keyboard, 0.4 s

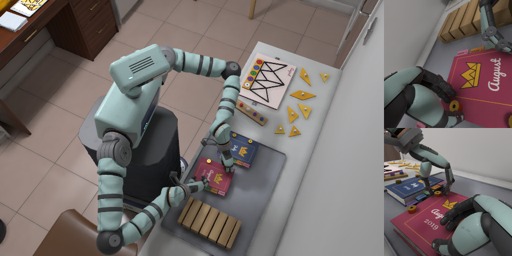R 6 1390 542, 9 71 70, 99 -1 -11, 23, tips 13 22 104, 20 57 105, 5 57 105. L 126 1389 594, -1 100 1, -45 -2 89, 23, tips 13 -22 105, 20 -58 106, 5 -57 105. Base. Camera 1438, -1 87 50, 100 2 0

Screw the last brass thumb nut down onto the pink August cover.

R> z2 L> d1 f2 q40 l1 x1
